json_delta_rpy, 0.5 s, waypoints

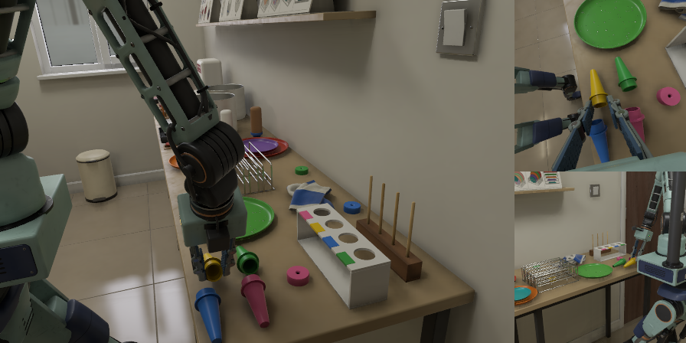R 359 -98 60, 1 42 -91, 100 -1 1, 31. Base. Camera 284 -669 466, 26 89 -37, 95 -30 -5

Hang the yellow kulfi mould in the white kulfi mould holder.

{"arm": {"position": {"x": 76.6, "y": 4.9, "z": 88.9}, "rotation": {"roll": -32.3, "pitch": 0.8, "yaw": -0.1}, "grip": 0.00}, "base": {"forward": 0.0, "left": -0.2, "turn_left": 0.0}}
